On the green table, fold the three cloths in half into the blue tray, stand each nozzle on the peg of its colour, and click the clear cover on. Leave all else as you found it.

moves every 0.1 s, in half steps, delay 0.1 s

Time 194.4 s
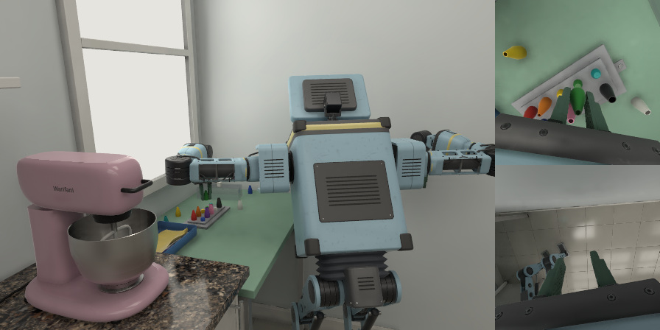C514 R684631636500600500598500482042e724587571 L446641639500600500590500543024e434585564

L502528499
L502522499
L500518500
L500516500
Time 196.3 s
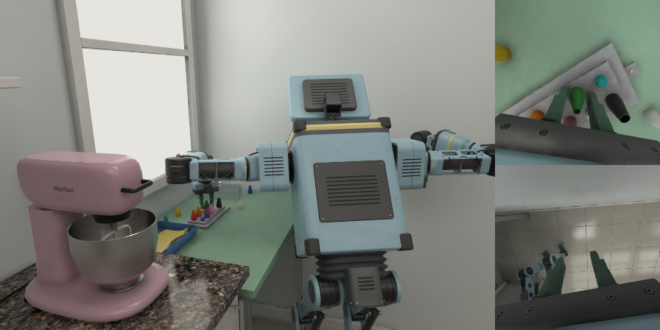C514 R684631636500600500598500482042e724587571 L446652639500600500590500543034e434586565

L500480500
L500466500
L500458500
L493454497500496500500
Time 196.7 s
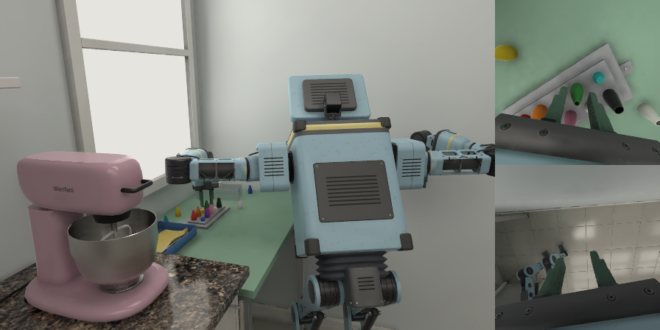C514 R684631636500600500598500482042e724587571 L446646639500600500590500543034e434585564

L483454497500492500503
L468468496500488500500
L455484493500482500500
L443494489500474500500e502506486
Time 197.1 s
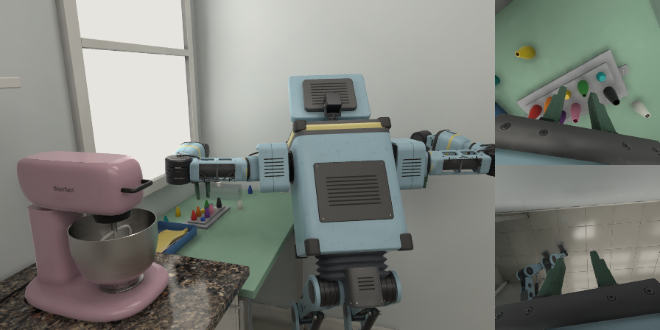C514 R684631636500600500598500482042e724587571 L441638638500600500587500549037e434584562

L435498488500472500503e502506486
L429500487500470500500
L429502487498470501500
L437500488498472501500
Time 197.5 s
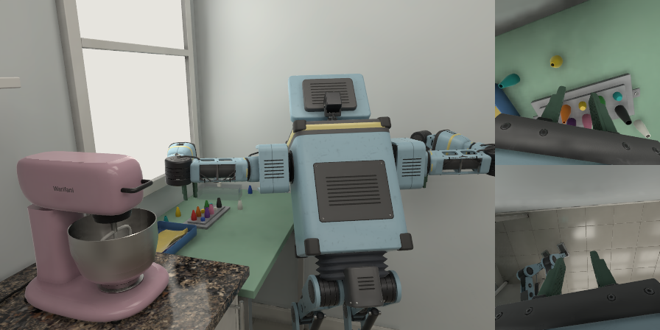C514 R684631636500600500598500482042e724587571 L426637635500600500574500567040e435585559

L446502489500476500500
L454512494500482500500
L464520498501488502503
L478522501
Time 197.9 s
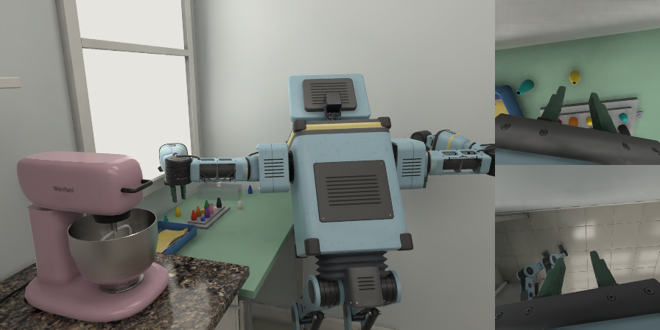C514 R684631636500600500598500482042e724587571 L415639633500600500562500578040e435584560

L490518500
L498510501
hold
hold
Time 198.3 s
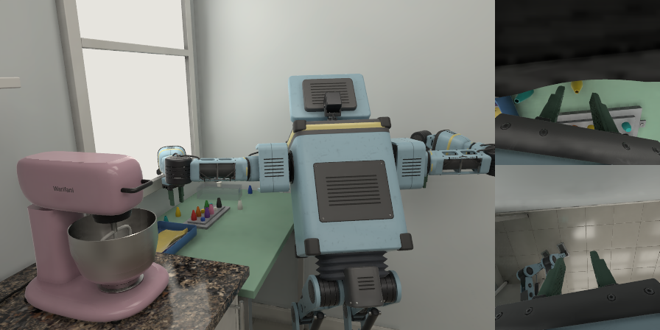C514 R684631636500600500598500482042e724587571 L413642634500600500561500579043e435584560

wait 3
L499508498
L499516498
L499524498
L499530498
